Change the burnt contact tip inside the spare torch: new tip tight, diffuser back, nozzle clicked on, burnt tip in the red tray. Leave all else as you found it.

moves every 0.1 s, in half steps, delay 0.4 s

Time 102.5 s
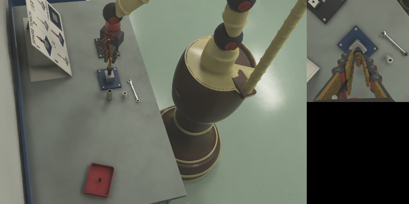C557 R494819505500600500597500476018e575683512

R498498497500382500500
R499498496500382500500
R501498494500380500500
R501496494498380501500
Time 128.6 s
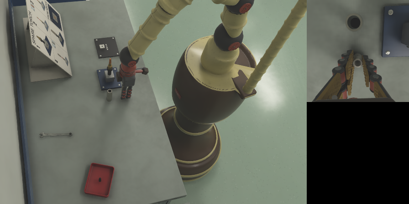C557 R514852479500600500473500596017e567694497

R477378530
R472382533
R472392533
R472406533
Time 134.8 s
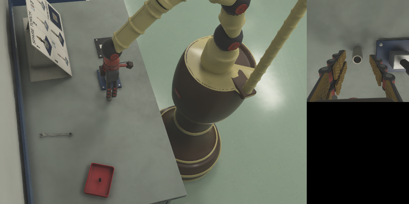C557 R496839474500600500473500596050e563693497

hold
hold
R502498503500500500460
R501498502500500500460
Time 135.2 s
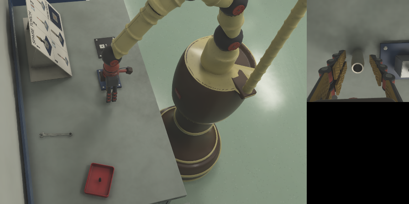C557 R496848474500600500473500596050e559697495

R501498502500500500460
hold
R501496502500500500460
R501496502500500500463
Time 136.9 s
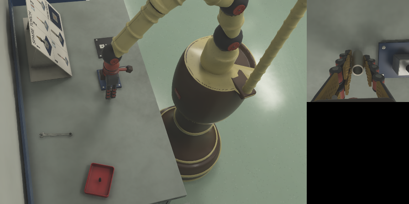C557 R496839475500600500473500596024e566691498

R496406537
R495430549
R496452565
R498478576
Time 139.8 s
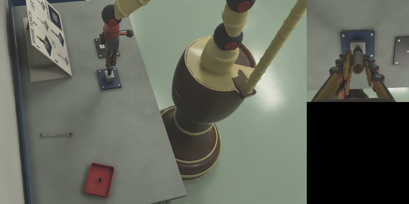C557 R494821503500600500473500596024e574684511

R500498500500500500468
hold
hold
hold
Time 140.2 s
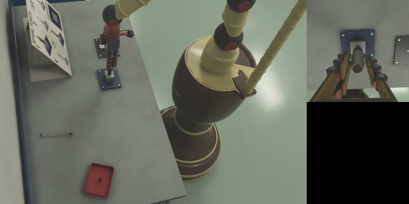C557 R494821503500600500473500596032e574684511

hold
hold
R503498501500502500500
R503500501500518500500
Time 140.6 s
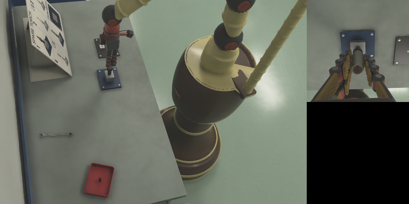C557 R494821503500600500473500596024e574684511

R503504501500540500500
R503506501500566500500
R503506501502584499500
R503506501502596499500
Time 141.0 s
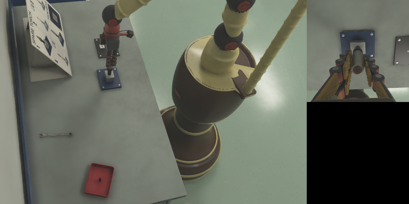C557 R494821503500600500478501597024e574684511

R503504501500602500500
R503504501500604500500
R503504501500604500500
R503506501502604499500
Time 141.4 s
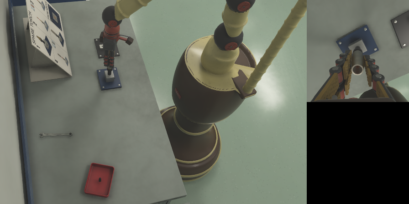C557 R494823503501600500535500594024e572684511

R503508501502602499500
R503508501501592502500
R503508501501578502500
R501510502500558500500
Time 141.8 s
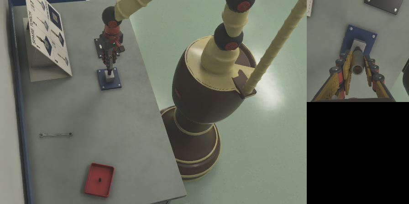C557 R494823503500600500590500543024e572685511

R501512502500538500500
R501512502500520500500
hold
hold
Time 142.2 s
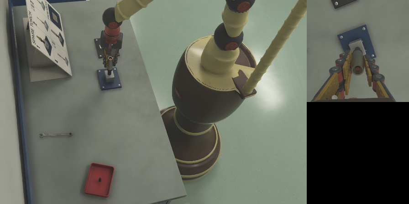C557 R494824503500600500599500488025e571685511

R501504502
R501498502
R501496502
R501492502
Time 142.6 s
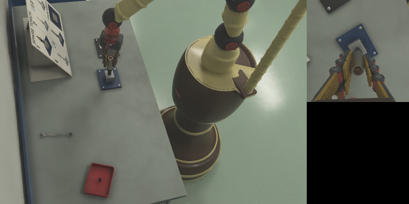C557 R494825503500600500598500479024e571685511

hold
hold
hold
R501494502
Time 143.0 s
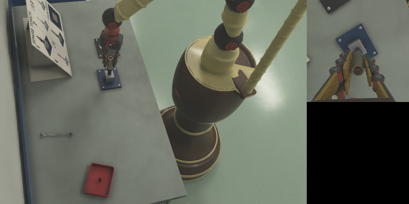C557 R494825503500600500598500479024e572685511

R501498502500500500522
hold
hold
hold
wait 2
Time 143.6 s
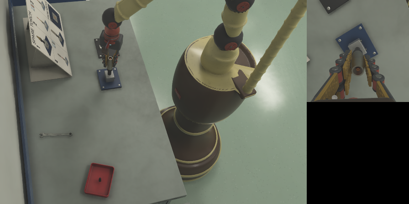C557 R494825503500600499598499479024e571685511

hold
hold
R503492501
R503474501
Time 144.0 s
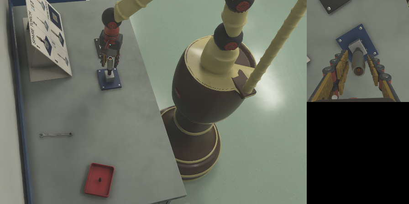C557 R494825504501600500598499479046e571685511

R503450501
R508424502
R519408504500500500540
R533400509500500500540
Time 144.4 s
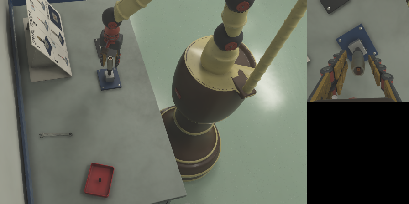C557 R494823504500600500598499479046e573684511

R545404513500500500540
R549412513500498500540
R547424512501498497540
R536442510501500497500
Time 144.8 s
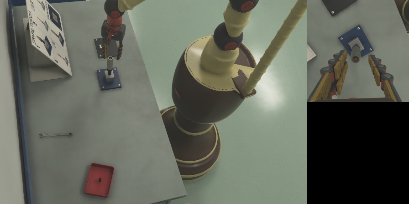C557 R498805505500600500598500479046e585677513

R524462508
R513480505
hold
hold
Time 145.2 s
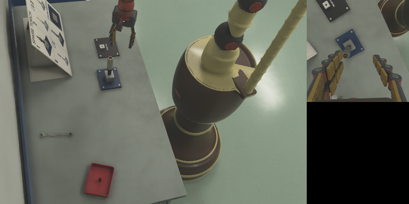C557 R507789507499600500598501479074e600672514

hold
hold
hold
hold
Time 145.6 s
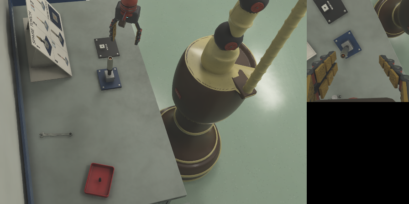C557 R509787508500600500598500479090e602671514

hold
hold
hold
hold
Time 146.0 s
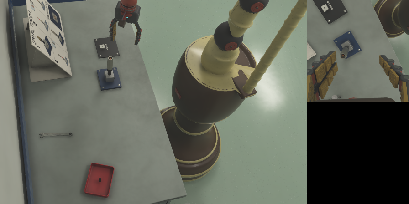C557 R509787508500600500598500479090e602671514

hold
hold
hold
hold
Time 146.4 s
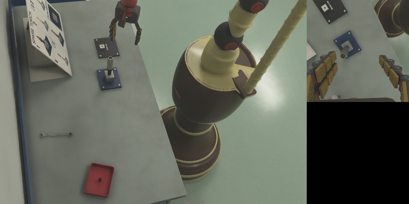C557 R509787508500600500598500479090e602671514

done
